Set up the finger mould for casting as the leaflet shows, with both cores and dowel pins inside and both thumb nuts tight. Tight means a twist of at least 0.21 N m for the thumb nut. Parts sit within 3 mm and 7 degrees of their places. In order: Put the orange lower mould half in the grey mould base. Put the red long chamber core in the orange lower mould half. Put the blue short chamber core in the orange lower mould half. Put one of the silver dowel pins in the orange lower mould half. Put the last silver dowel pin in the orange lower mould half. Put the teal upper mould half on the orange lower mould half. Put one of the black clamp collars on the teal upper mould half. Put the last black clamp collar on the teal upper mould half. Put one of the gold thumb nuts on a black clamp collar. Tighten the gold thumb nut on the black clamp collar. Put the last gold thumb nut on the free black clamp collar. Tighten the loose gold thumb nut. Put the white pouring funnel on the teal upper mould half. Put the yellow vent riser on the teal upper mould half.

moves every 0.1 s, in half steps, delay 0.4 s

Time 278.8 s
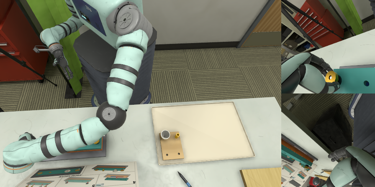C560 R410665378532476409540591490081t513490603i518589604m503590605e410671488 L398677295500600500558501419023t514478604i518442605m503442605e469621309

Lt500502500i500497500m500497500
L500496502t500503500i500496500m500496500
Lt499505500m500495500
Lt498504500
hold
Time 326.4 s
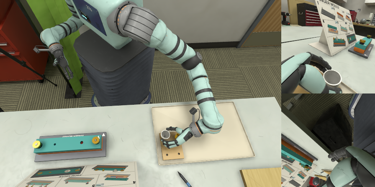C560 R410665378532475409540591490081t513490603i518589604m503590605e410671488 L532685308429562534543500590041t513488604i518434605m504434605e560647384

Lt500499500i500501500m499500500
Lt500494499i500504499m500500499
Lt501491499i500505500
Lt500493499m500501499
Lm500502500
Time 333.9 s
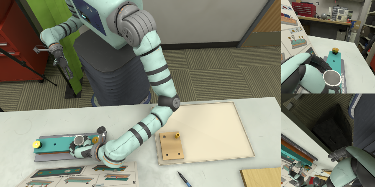C560 R410665378532476409540591490081t513490603i518589604m503590605e410671488 L441674298457563565583499556035t512486604i518438605m503439605e531653334

Lt500505500i500494500m500493500
Lt500503500
hold
Li500499500
hold
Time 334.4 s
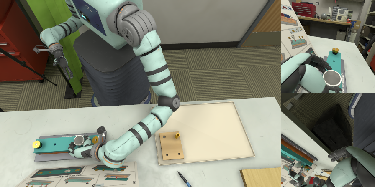C560 R410665378532475409540591490081t513490603i518589604m503590605e410671488 L441674298457563565583499556046t513491604i518432605m503433605e531653334

L502494502
L502482502
L502468504
L512452505500496500500e516486497
L530440506500492502500t500497500i500503500m500503500
L560446509500488502500t500495500i500505500m500505500
L589458515500484500500t500495500
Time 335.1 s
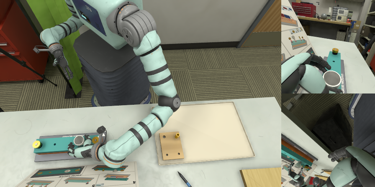C560 R410665378532476409540591490081t513490603i518589604m503590605e410671488 L441672298457563564583499556049t513492604i518430605m503430605e532651333

L605470518500480500500t500495500i500505500m500505500
L609480516500478502500t500496500i500505500m500505500e570484580
L609486516502476502500t500496500e559490589
L609490516502474500500t500501500i500501500m501500500e553488595
L609494516500470500500t500496500i500503500m500501500
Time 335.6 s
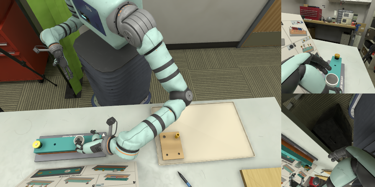C560 R410665378532475409540591490081t513490603i518589604m503590605e410671488 L457659300450563559575499566040t513487604i518434605m503435605e550644342

L609496518500468500500t500498500i500501500
L611498518500468500500t500497500i500502500
L611502518500466500500t500493499i500504499m500503499
L609504518500464500500t500499500i500499500m500501500e503494594
L609506518500466500500t500501500i500499500e496496584
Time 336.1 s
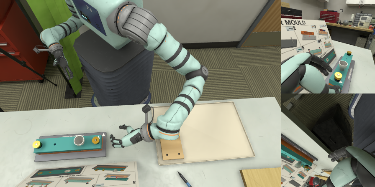C560 R410665378532475409540591490081t513490603i518589604m503590605e410671488 L487657303435563543555500583032t513484605i518439605m504438605e564641369

L609510516500468500500e492496574
L609512516500468500500m500499500
L607516516500470500500
L605520516500474500500
L601526515500478500500
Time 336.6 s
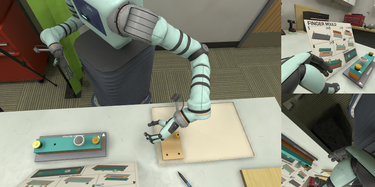C560 R410665378532475409540591490081t513490603i518589604m503590605e410671488 L517658306425563520526500597028t513481604i518440605m503440605e565639393

L593532515500480500500
L573538512500482500500
L550542509500486500500
L522540505500490498500
L500532502500494498500
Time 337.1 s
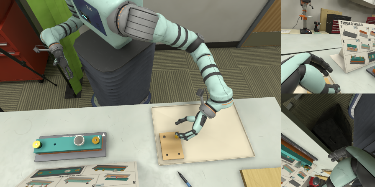C560 R410665378532475409540591490081t513490603i518589604m503590605e410671488 L545664309422562500501501600030t513482604i518440605m503439605e562639403

L494518500
hold
hold
L500496502
L498498502
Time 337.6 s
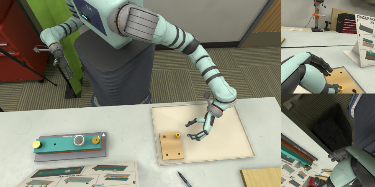C560 R410665378532475409540591490081t513490603i518589604m503590605e410671488 L554674310422562493491501600030t513482604i518440605m503439605e559643403

L486516499
L476532499502500500500
L474534499e478526497
L476532499
L480528499
L484522499
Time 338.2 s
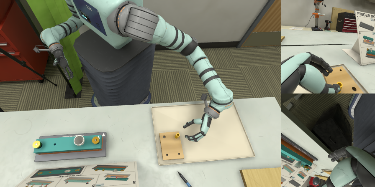C560 R410665378532475409540591490081t513490603i518589604m503590605e410671488 L551679310422562493491500600030t513482604i518440605m503439605e557645403

L488516499
L492510500
hold
hold
Lt500497500i500502500m500502500
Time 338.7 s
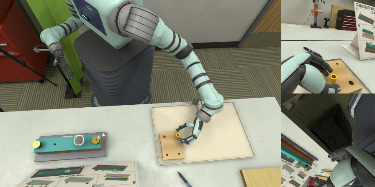C560 R410665378532475409540591490081t513490603i518589604m503590605e410671488 L546687309422562493491500600030t513482604i518440605m503439605e553650402

Lt500495500i500505500m500505500
hold
Lt500496500i500505500m500505500
Lt500496500i500505500m500505500
Lt500496500i500505500m500505500
Lt500496500i500505500m500505500
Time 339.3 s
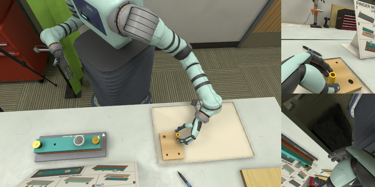C560 R410665378532475409540591490081t513490603i518589604m503590605e410671488 L546687309422562493491500600022t513478604i518444605m503443605e553651402

Lt500496500i500505500m500505500
Lt499500500m500505500
Lt500498500i500502500m500500499
L498498502t500494498i500503498m500501499
Lt501488497i500505498m500501499
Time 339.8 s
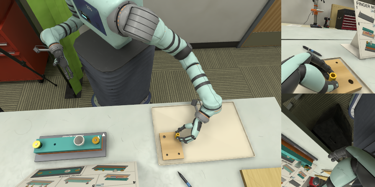C560 R410665378532475409540591490081t513490603i518589604m503590605e410671488 L546687309422562493491500600012t513474605i518450606m503449605e553651402

Lt501488496i499506497m500503499
L498492500i499507498m500504499
L498486500i499508498
L500484502
L500482502t501490497i500508497
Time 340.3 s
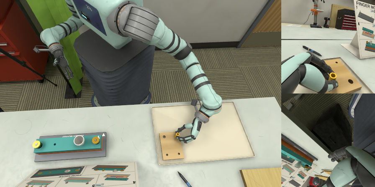C560 R410665378532475409540591490081t513490603i518589604m503590605e410671488 L546687309422562493491500600010t513472604i518450605m503450605e553651402

L498478502
L498476502
L500476500
L500476500
L498476502
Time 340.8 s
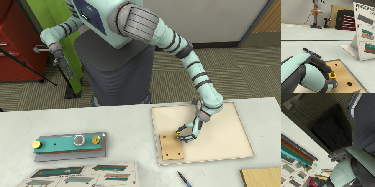C560 R410665378532475409540591490081t513490603i518589604m503590605e410671488 L546684309422562493491500600009t513472604i518451605m503450605e554649403

L498478502
L498484500
hold
hold
hold
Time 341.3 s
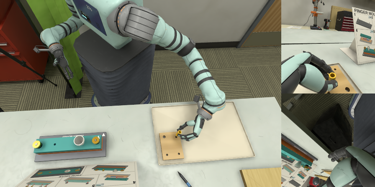C560 R410665378532475409540591490081t513490603i518589604m503590605e410671488 L546678309422562493491500600009t513472604i518451605m503450605e556646404

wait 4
L490476499500502500500
L478456497500506500500
L454450494500510498500
L430450492500512498500
L410456491500516500500e509496486
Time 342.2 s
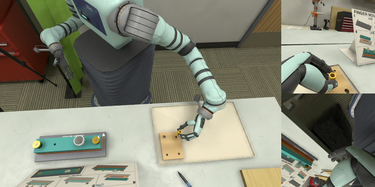C560 R410665378532475409540591490081t513490603i518589604m503590605e410671488 L545676309422562494492500600009t513472604i518451605m503450605e557645404

L400464489500518500500
L397470487500520500500t502490497m501504498
L397474487500522500500
L394480488500524498500
L392482488500526498500e506512428
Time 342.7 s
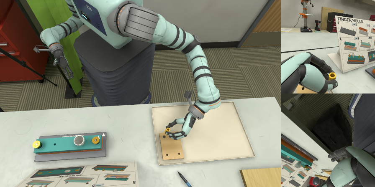C560 R410665378532475409540591490081t513490603i518589604m503590605e410671488 L525664307423564504505500600009t513472604i518451605m503450605e561642401

L393484486500528498500e498516418
L393486486500530498500
L393490486500530498500
L393492486498530498500
L393492486498530498500
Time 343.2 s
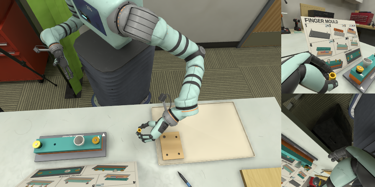C560 R410665378532475409540591490081t513490603i518589604m503590605e410671488 L496660304427565522528499596009t513472604i518451605m504451605e563644383

L393494486498530498500e455512396
L393498486498528498500e443514399
L392498488498526498500e435510402
L392500488498526498500e427510410
L392502488498524498500e416510419
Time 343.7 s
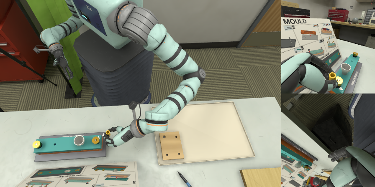C560 R410665378532476409540591490081t513490603i518589604m503590605e410671488 L467658301438567542555498584009t513472604i518451605m504451605e556646355

L394506488498520500500e409512431
L394510488498518500500e405512441
L398516491498516500500e402514453
L408522491498514500500e406512467
L426528494498512500500e419512480
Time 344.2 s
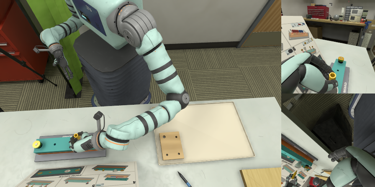C560 R410665378532476409540591490081t513490603i518589604m503590605e410671488 L437660298451568555573498568009t513472604i518451605m504451605e534648331

L444532495498510498500e436512491
L470534498498506500500
L490530501498502500500
L498518502
hold
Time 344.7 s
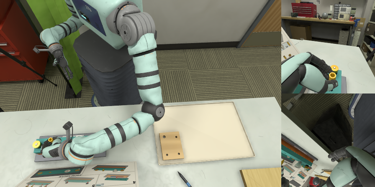C560 R410665378532476409540591490081t513490603i518589604m503590605e410671488 L415668296460568561582497557009t513472604i518451605m504451605e512651323

hold
hold
L498498500507500490500
L496498498513500479500
L494500498513500477500
L494502498511500481500
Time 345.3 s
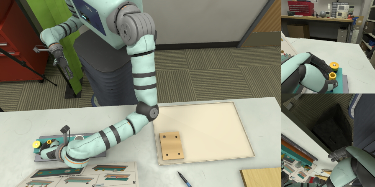C560 R410665378532475409540591490081t513490603i518589604m503590605e410671488 L414672296460569561582497557009t513472604i518451605m504451605e509653324

L498502500507500490500
L500502502
L500500502
L500498500
L498498500
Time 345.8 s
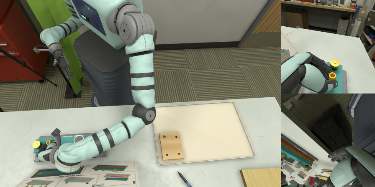C560 R410665378532475409540591490081t513490603i518589604m503590605e410671488 L413673295472568568580478555009t513472604i518451605m504451605e505648318

L498498502
L502498504494500508500
L508498506487500515500
L510498507487500519500
L508500506489500517500
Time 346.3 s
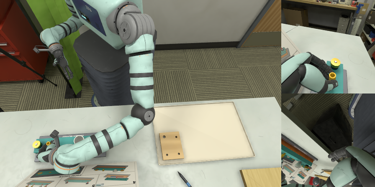C560 R410665378532475409540591490081t513490603i518589604m503590605e410671488 L413674294472568568580478555009t513472604i518451605m504451605e505648318

L506502506491500514500
L504502506493500510500
L502504504
L500504502
hold
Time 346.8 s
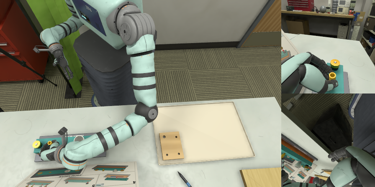C560 R410665378532475409540591490081t513490603i518589604m503590605e410671488 L414675295462569561582495557009t514472604i518451605m504451605e509653324

hold
hold
hold
hold
L502498504
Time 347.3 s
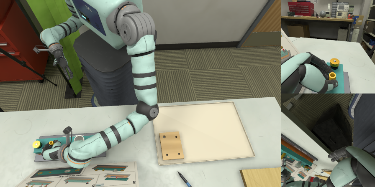C560 R410665378532475409540591490081t513490603i518589604m503590605e410671488 L414676296460569560582498557009t514472604i518451605m504451605e510654325

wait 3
Lt501495499i499504499m500502500
Lt499500500i500501500m500501500
Lt500501500i500499500m500499500
Lt500501500i500498500m500498500
Lt500502500i500498500m500497500
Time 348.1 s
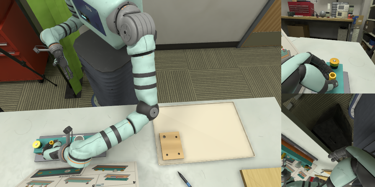C560 R410665378532475409540591490081t513490603i518589604m503590605e410671488 L414676296460569560582498557009t514473604i518451605m504451605e510654325

Lt500503500i500497500m500496500
Lt500506500i500493500m500493500
Lt500504500
hold
hold
Lm500499500
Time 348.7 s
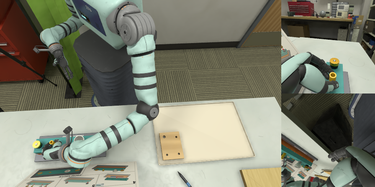C560 R410665378532475409540591490081t513490603i518589604m503590605e410671488 L414676296460569560582498557016t513476605i518447606m504447605e510654325

hold
Lt499500500
hold
L500490502
L502480502
L502464504
L502450504
L506434506
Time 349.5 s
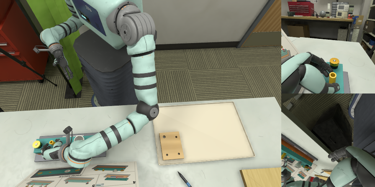C560 R410665378532475409540591490081t513490603i518589604m503590605e410671488 L414676296460569560582498557025t513480604i518441606m504442605e510654325

L513422513e517474483
L527420523t500505500i500495500m500495500e531474488
L542424534t500511500i500489500m500489500e548472493
L552438541t500516500i500485500m500484500
L556456545t500518500i500483500m500482500
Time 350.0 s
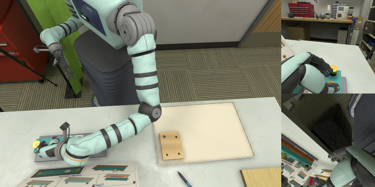C560 R410665378532475409540591490081t513490603i518589604m503590605e410671488 L415664297460570560582498557025t512480604i518441606m504442605e514649321

L554472543t500514500i500487500
L548482539
L538490532
L529494524e525502519
L517496515
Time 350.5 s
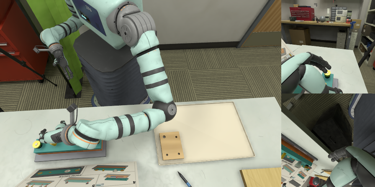C560 R410665378532475409540591490081t513490603i518589604m503590605e410671488 L428648306460570559582499557060t512496605i518424606m504424605e530642323

L508498508
hold
hold
hold
hold
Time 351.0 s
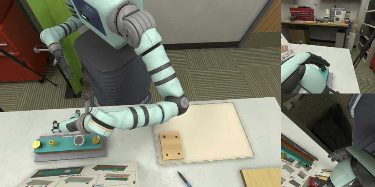C560 R410665378532475409540591490081t513490603i518589604m503590605e410671488 L436646312460570560582499557070t512502605i518419606m504420605e536642327

hold
hold
hold
hold
hold
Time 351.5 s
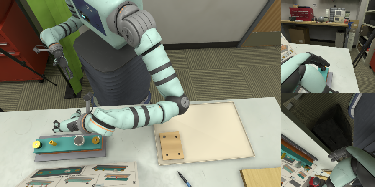C560 R410665378532475409540591490081t513490603i518589604m503590605e410671488 L436646313460569560582498557070t512502605i518419606m504420605e536642327

hold
hold
hold
hold
hold
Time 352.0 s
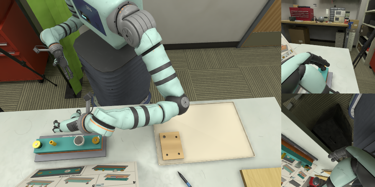C560 R410665378532475409540591490081t513490603i518589604m503590605e410671488 L436646312460569560582498557070t512502605i518419606m504420605e536642327

done
